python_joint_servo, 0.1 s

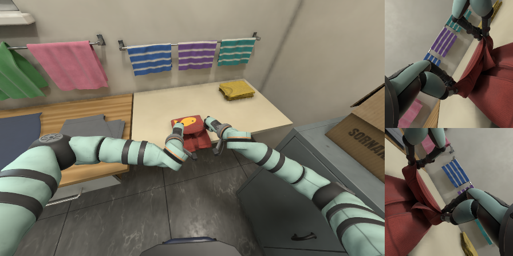R joints 46 43 -40 108 21 -49 48, 614 -95 823, 56 13 -82, 67 51 54, 0, tips 13 31 105, 18 43 106, 2 37 105. L joints 82 37 -85 109 33 -106 124, 584 36 823, 56 13 -82, -83 16 -54, 0, tips 13 -29 104, 18 -42 106, 6 -41 105. Torso joints 160. Base. Head -3 34. Camera 206 -5 1270, 67 -4 -75, -5 -100 1
right.servo_j([0.801, 0.745, -0.691, 1.891, 0.375, -0.853, 0.834])
right.gripper.move(0.000)
right.move_thumb(0.013, 0.031, 0.105)
right.move_index(0.018, 0.043, 0.106)
right.move_middle(0.002, 0.037, 0.105)
left.servo_j([1.432, 0.645, -1.487, 1.895, 0.571, -1.856, 2.170])
left.gripper.move(0.000)
left.move_thumb(0.013, -0.029, 0.104)
left.move_index(0.018, -0.042, 0.106)
left.move_middle(0.006, -0.041, 0.105)
torso.move(0.160)
base.move(0.000, 0.000, 0.000)
head.move(-0.049, 0.600)

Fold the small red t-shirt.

right.servo_j([0.696, 0.716, -0.664, 1.903, 0.206, -0.758, 0.830])
right.move_thumb(0.015, 0.054, 0.095)
right.move_index(0.016, 0.027, 0.098)
right.move_middle(0.004, 0.031, 0.101)
left.servo_j([1.374, 0.603, -1.516, 1.886, 0.475, -1.921, 2.222])
left.move_thumb(0.014, -0.049, 0.096)
left.move_index(0.016, -0.027, 0.098)
left.move_middle(0.004, -0.034, 0.101)
